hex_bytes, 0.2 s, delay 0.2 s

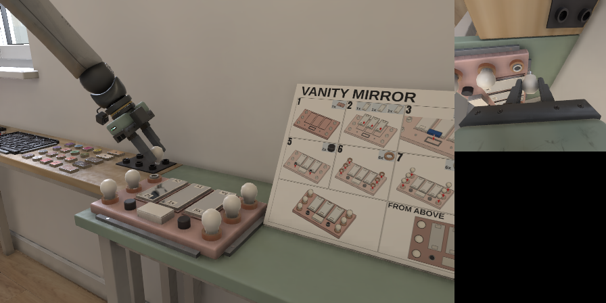R -182 251 795, 55 84 0, 37 -24 89, 33. Base. Camera 1061, 0 30 95, 100 1 0

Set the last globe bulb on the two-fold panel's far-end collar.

83C7BB84A8437BF6F2C1F800800800
